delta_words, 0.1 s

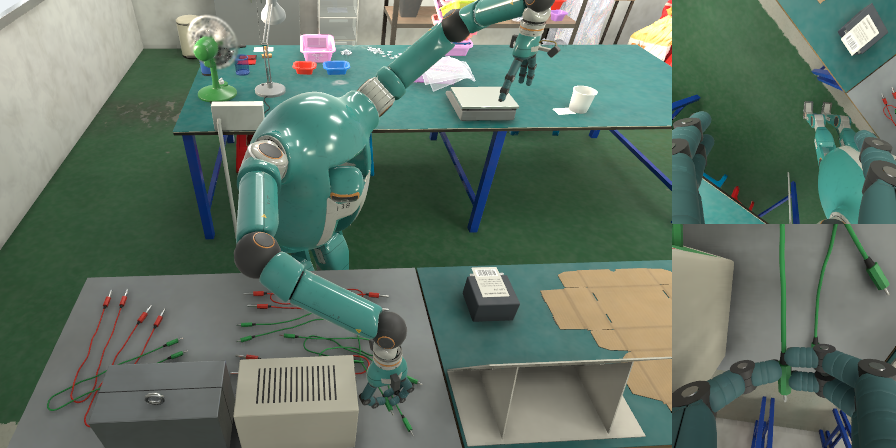R 131 977 522, 6 99 -11, 93 -1 37, 3, tips 0 -10 129, 12 9 129, -12 10 130. L 505 530 1208, 0 100 0, -66 0 -75, 126, tips 0 75 145, 12 -74 147, -12 -74 147. Base. Camera 1052, 1 65 76, 100 -2 0

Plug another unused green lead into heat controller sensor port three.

R right 7 up 5 away 39 cw 1 close 3t500523481i500481487m500478486 L right 0 B500500500
